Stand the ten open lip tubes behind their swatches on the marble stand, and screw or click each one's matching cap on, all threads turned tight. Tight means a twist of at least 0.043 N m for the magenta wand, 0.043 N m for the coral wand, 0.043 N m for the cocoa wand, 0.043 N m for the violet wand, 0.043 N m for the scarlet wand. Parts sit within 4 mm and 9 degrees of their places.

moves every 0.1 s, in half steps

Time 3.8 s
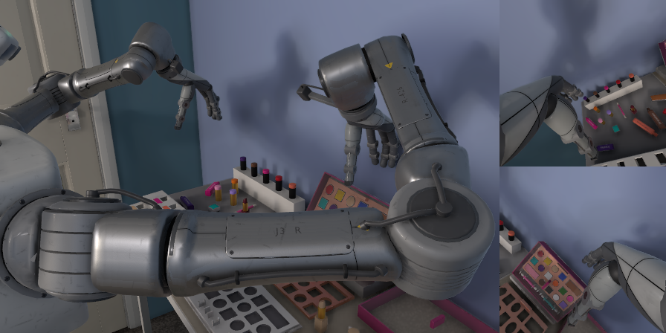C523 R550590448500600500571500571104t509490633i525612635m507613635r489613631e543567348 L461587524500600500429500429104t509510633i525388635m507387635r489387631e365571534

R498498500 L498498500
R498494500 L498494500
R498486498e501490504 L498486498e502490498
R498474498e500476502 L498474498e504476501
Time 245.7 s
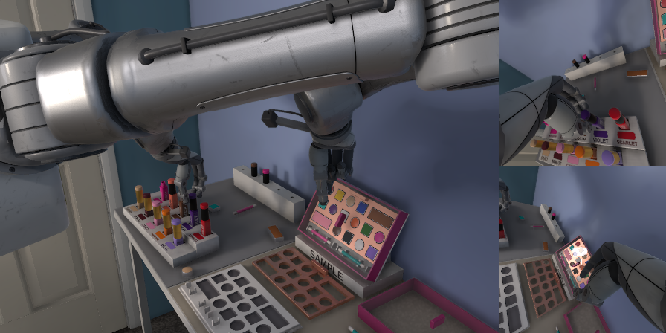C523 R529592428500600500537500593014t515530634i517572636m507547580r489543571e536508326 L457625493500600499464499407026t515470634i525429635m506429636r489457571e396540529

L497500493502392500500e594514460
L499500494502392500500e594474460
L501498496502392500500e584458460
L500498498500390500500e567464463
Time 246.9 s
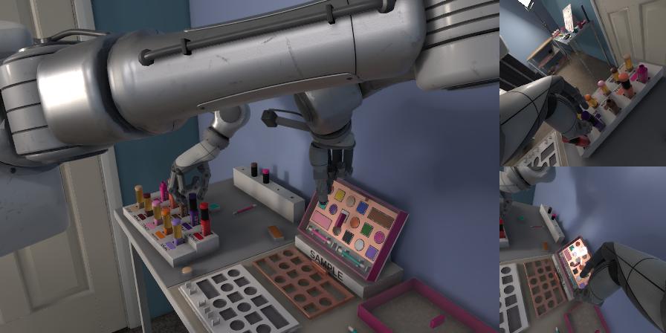C523 R529592428500600500537500593014t515530634i517572636m507547580r489543571e536507326 L458625491499600501592501540026t515470634i525429635m506429636r489457571e410545522

L500500500500478498500
hold
hold
hold
hold
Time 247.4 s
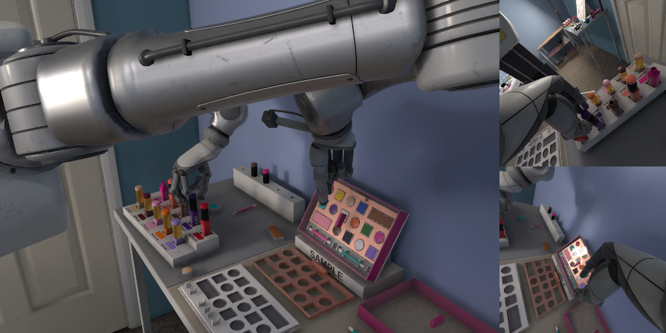C523 R529592428500600500537500593014t515530634i516572636m507547580r489543571e536508326 L458625491500600501588500548026t515470634i525429635m506429636r489457571e408546523

hold
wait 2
L497500505t500498500i500503500m500504500
L498500510500498500500t501496500i500505500m500506500
L496498507
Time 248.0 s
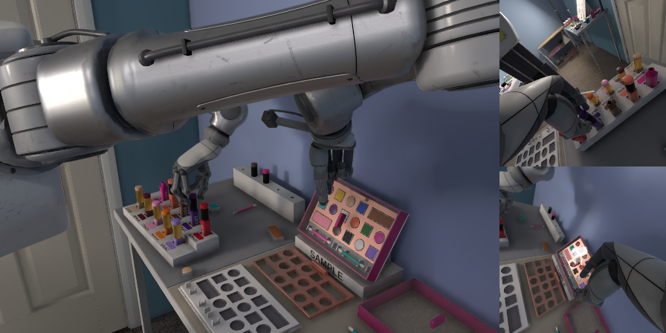C523 R529592428500600500537500593014t515530634i516572636m507547580r489543571e536508326 L458625492500600501587500549020t516468634i525432635m506433636r489457571e408546523

L497498504498502498500t501497501i500505500m500506500
Lt500497501i500505500m500506500
L496498499500504500500t501496500i500505500m500506499
L496498499502522500500t500500499i500505500m500500499
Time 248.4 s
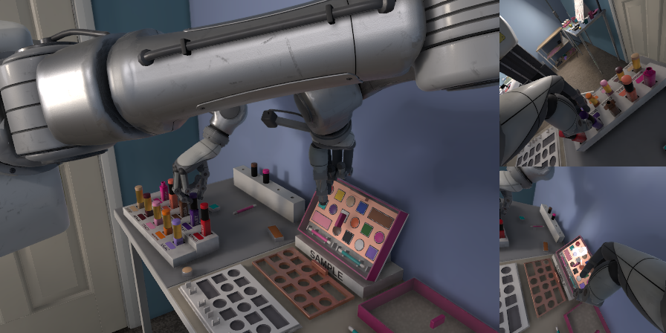C523 R529592428500600500537500593014t515530634i516572636m507547580r489543571e536508326 L458625492500600500589500545013t516467635i526437636m507437636r489457571e408546523

L498500500500546500500i500506500
L498500498500576500500t501491498i499503499m500505498
L498498498502598500500t502484496i499504497m500508497r500500497
L498498498502606500500t502478494i498506496m500511496
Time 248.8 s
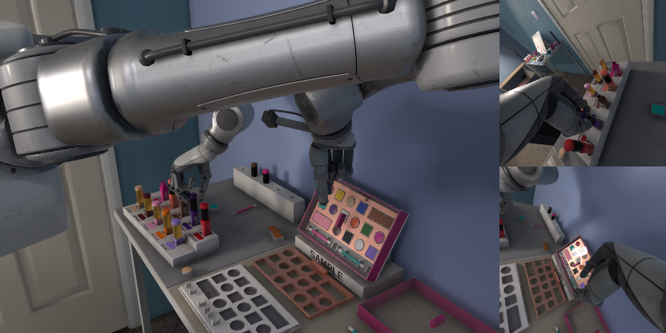C523 R529592428500600500537500593014t515530634i516572636m507547580r489543571e536508326 L458625492501600500599499486011t516465634i526438635m507437635r489456570e415541520

L498498498502608500500t502481494r500500497
L496498499502610500500t502482495r500500497
L496498501502608500500t502482494i498508497r500500497
L496498499500608500500t502482494r500500497
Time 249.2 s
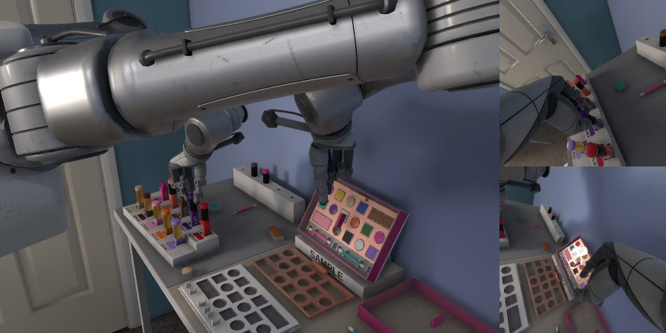C523 R529592428500600500537500593014t515530634i517572636m507547580r489543571e536508326 L458626492501600500557500418011t516464634i525438635m507437636r489456566e419532517

L498498500500608500500t502482494r500499497e498448500
L496496499502606500500t501483494r500499497
L496496499502606500500t501483494r500499497
L496498501500608500500t501483494r500499497
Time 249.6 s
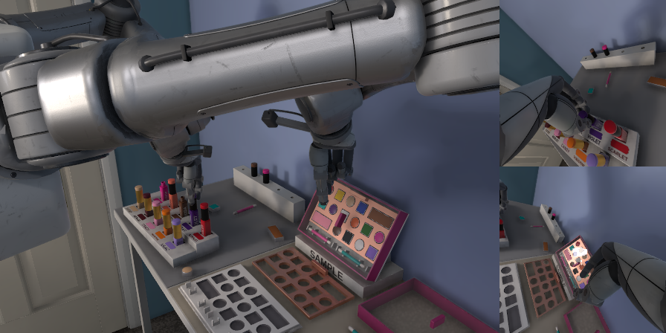C523 R529592428500600500537500593014t515530634i516572636m507547580r489543571e536508325 L458626492500600500479500402011t516464634i525438635m507437636r489455562e416520519

L496498501500608500500t501482494e453448521
L496498499500606498500t501482494r500499499
L496498499498606498500t501483494r500499499
L496500501498606500500t501483494e421466529
